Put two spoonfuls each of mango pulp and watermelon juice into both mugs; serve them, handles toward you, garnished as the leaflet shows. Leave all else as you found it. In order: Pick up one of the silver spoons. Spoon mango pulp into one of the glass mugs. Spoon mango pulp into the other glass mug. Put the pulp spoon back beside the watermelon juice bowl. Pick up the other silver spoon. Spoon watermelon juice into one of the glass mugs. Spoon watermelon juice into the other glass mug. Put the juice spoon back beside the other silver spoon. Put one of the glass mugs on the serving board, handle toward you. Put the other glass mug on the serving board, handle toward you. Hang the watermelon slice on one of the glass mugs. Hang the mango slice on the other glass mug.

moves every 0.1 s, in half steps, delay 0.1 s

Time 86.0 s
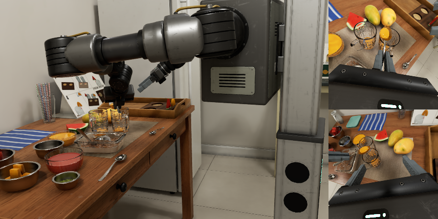C513 R467554598420560497496500600104e571509641 L448566560477565572596501530008e435508453

L517492508492490471500e504476526
L507488506488486462500e503474521
L505486503487486460500e502474517
L505486505487486458500
L503484505487486458500
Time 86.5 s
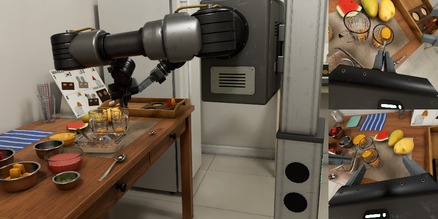C513 R467554598420560497496500600104e571509641 L453564562487575565590481539008e436504460

L503484507487486458500
L503486507487486458500
L500486508487486458500
L498484508487484458500
L496486507487484458500
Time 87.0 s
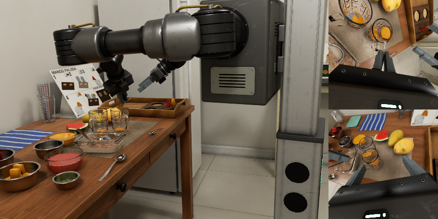C513 R467554598420560497496500600104e571509641 L453561564509582556573456552007e437501464

L496486509487484458500
L494488509487486458500
L494488509489486460500
L492490508488486462500
L494492507491488467500
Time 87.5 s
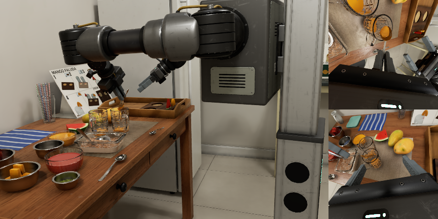C513 R467554598420560497496500600104e571509641 L452558566532581550546441566007e440501470

L495494503494492480500
L500496502
L500498500
L500500500500500500500
hold
